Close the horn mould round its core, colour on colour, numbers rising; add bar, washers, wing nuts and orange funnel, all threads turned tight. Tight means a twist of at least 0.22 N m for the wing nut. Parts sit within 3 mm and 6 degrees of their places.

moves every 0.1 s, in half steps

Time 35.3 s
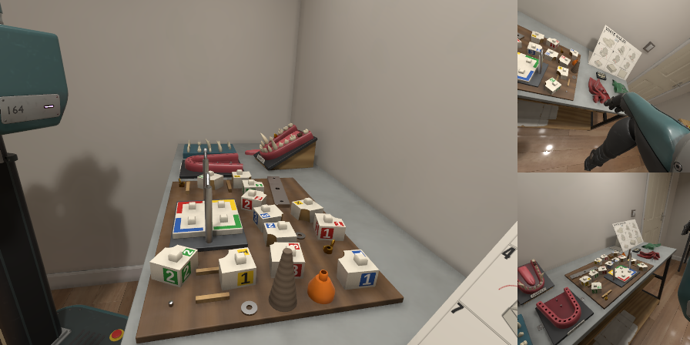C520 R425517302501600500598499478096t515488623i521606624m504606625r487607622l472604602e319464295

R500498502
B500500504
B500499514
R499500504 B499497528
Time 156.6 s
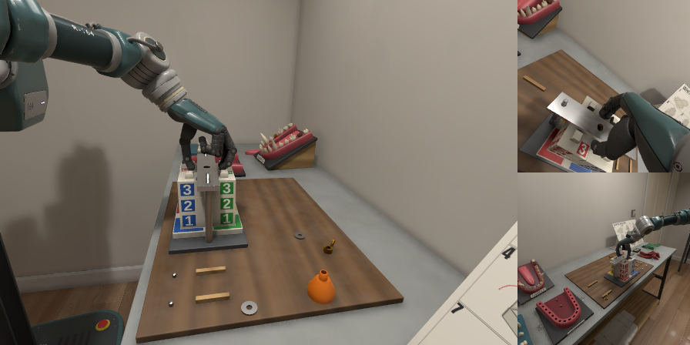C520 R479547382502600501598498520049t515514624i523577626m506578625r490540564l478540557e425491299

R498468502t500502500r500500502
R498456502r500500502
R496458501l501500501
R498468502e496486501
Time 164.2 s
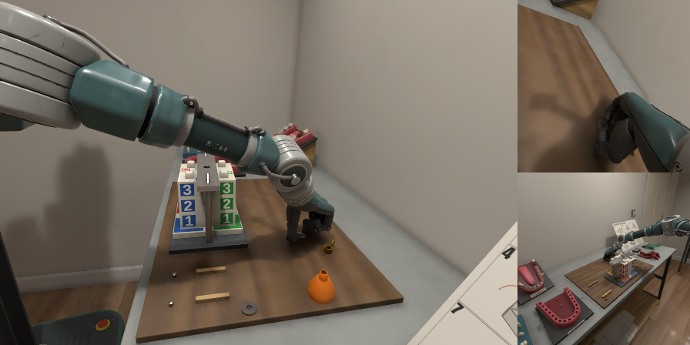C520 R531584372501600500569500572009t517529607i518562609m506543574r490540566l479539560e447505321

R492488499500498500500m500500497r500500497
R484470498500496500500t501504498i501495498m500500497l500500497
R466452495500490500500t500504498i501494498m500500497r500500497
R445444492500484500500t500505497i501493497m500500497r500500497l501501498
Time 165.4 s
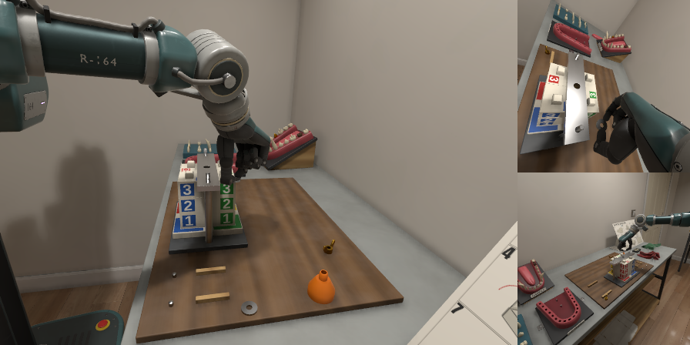C520 R494548363501600500535500594008t518530607i518562608m506544564r490541557l479540552e420497295

R439450489500482502500m500502499r499501499l500501499
R453468491500484502500
R470494495
R486514500500496502500r500502499l500501499
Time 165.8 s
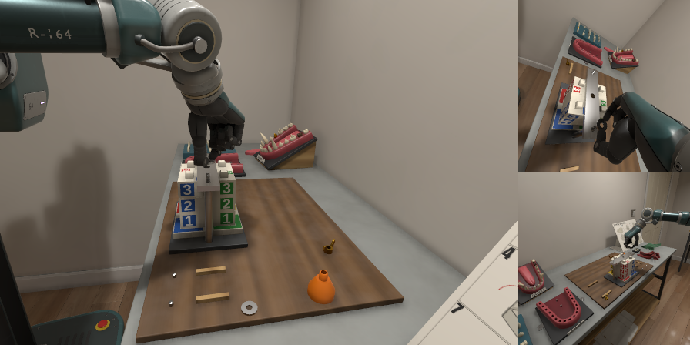C520 R484541361501600500524500597009t518530607i518562608m506545563r490541557l478541551e414499291

R494514501
hold
R498500502
hold
hold
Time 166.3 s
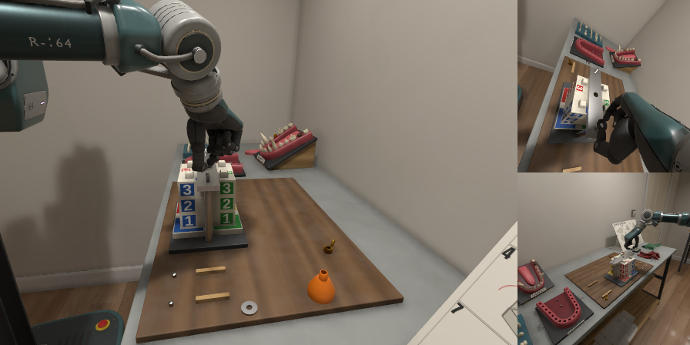C520 R483543361500600500524500597009t518530607i518562608m506545563r490543556l478542551e414499291

R500506500
R502512500
R500514502
R498510502
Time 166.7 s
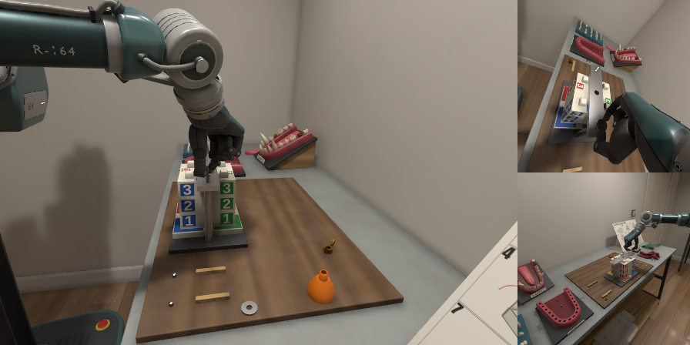C520 R484546361500600499524501597009t518530607i518562608m506545563r490543556l478542551e415499291

R496506501500500498500
hold
R498498502
R498498502
hold
R498504502
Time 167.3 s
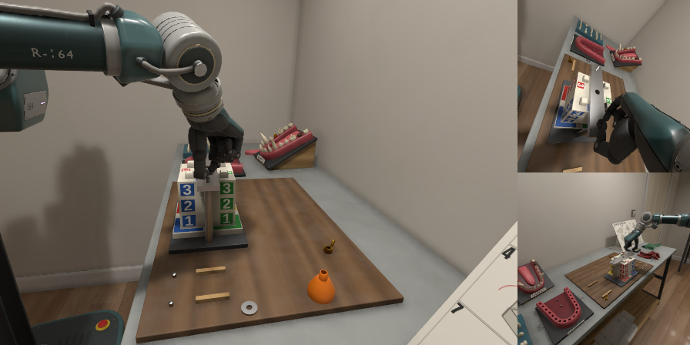C520 R484546361501600500524500597009t518530607i518562608m506545563r490543556l478542551e414499291

R498510502
R498514502
R498512502
hold
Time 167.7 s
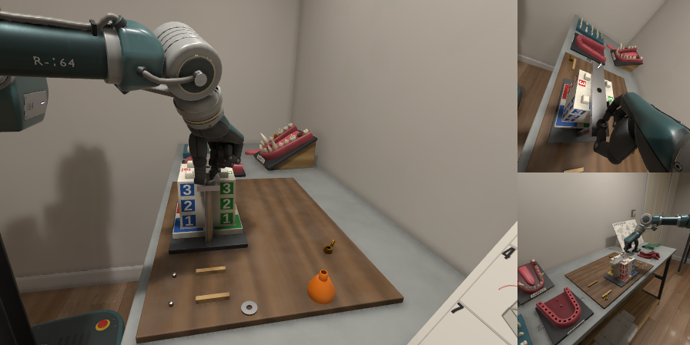C520 R484549361500600500524500597009t518530607i518562608m506545563r490543556l478542551e415499291

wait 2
Rt500503498i501496498
Rt499500500i500499500
Rt500499500i500501500
Rt500498500i500502500
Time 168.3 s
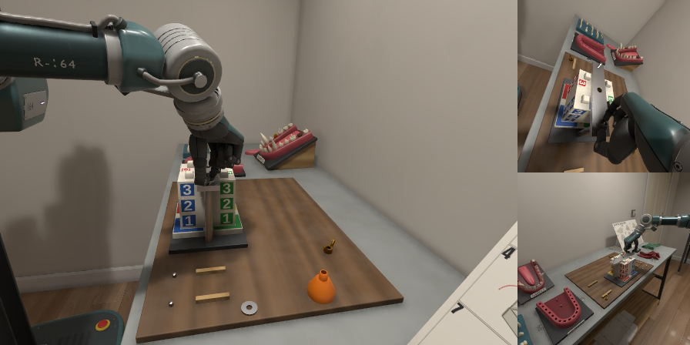C520 R484549361501600500524500597009t518530607i518562609m506545563r490543556l478542551e415499291

Rt500497500i500503500
Rt499493501i499508500m500499505r500498504l500498503
Rt499493499i499509499m500498507l500499503
Rm500498507r500498507l501498506
